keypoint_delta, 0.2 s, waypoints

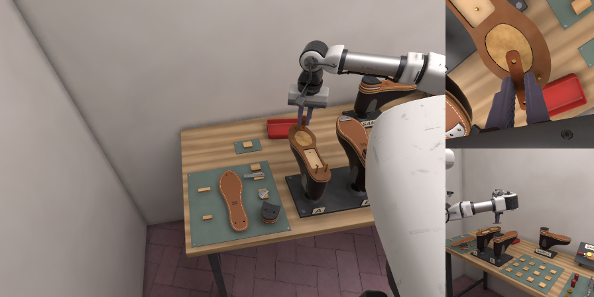R 214 595 676, 1 100 -1, -96 1 28, 13. Base. Camera 814, -6 72 69, 100 9 0

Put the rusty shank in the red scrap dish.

R492526582485499500515499504 B500501500
